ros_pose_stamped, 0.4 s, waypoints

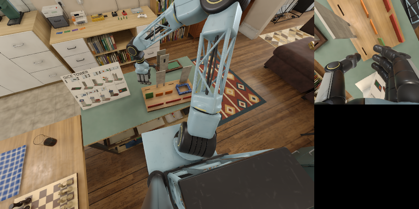R 604 109 181, -6 -17 -98, -86 50 -3, 32, tips 0 -28 176, 30 26 178, 0 27 178, -30 27 178. Camera -4 187 844, 48 -12 -87, -25 -97 0
pose: {position: {x: 0.6041, y: 0.1090, z: 0.1811}, orientation: {x: 0.495, y: -0.864, z: 0.060, w: 0.071}}
gripper: {position: 0.0319}
thumb: {thumb_x: 0.0000, thumb_y: -0.0285, thumb_z: 0.1759}
index: {index_x: 0.0303, index_y: 0.0263, index_z: 0.1778}
middle: {middle_x: 0.0000, middle_y: 0.0267, middle_z: 0.1778}
ring: {ring_x: -0.0303, ring_y: 0.0266, ring_z: 0.1780}

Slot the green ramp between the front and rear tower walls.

pose: {position: {x: 0.5418, y: 0.1188, z: 0.1455}, orientation: {x: 0.685, y: -0.720, z: 0.038, w: 0.109}}
thumb: {thumb_x: 0.0000, thumb_y: -0.0286, thumb_z: 0.1759}
index: {index_x: 0.0303, index_y: 0.0264, index_z: 0.1777}
middle: {middle_x: 0.0000, middle_y: 0.0260, middle_z: 0.1777}
ring: {ring_x: -0.0303, ring_y: 0.0262, ring_z: 0.1779}
